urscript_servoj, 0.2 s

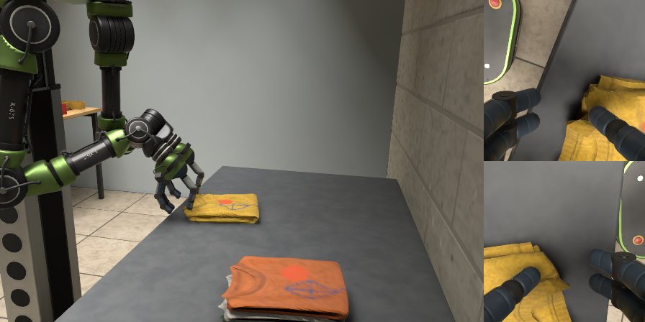R joints -36 -21 133 -28 -71 -141, 377 -78 843, 17 5 -98, -98 5 -17, 40, tips 0 -29 146, 12 28 147, -12 28 147. L joints -46 -17 130 -39 -82 -127, 367 45 844, 17 -2 -98, 97 19 17, 40, tips 0 29 145, 12 -28 147, -12 -28 147. Torso joints 577. Base. Camera 677 -1136 1268, -11 96 -26, 99 12 1
servoj([-0.6233, -0.3624, 2.3244, -0.4861, -1.2359, -2.4663]) # right
rq_move(174) # right
set_thumb([0.000, -0.029, 0.146]) # right
set_index([0.012, 0.028, 0.147]) # right
set_middle([-0.012, 0.028, 0.147]) # right
servoj([-0.8014, -0.2890, 2.2738, -0.6766, -1.4237, -2.2245]) # left
rq_move(174) # left
set_thumb([0.000, 0.029, 0.145]) # left
set_index([0.012, -0.028, 0.147]) # left
set_middle([-0.012, -0.028, 0.147]) # left
set_torso([0.577])
set_base([0.000, 0.000, 0.0000])

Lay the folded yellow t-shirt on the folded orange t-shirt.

servoj([-0.6253, -0.3530, 2.3605, -0.4827, -1.2727, -2.4866]) # right
rq_move(175) # right
set_thumb([0.000, -0.028, 0.146]) # right
set_middle([-0.012, 0.027, 0.147]) # right
servoj([-0.8050, -0.2768, 2.3078, -0.6775, -1.4589, -2.2508]) # left
set_thumb([0.000, 0.028, 0.145]) # left
set_index([0.012, -0.027, 0.147]) # left
set_middle([-0.012, -0.027, 0.147]) # left
set_base([0.000, 0.000, -0.0001])
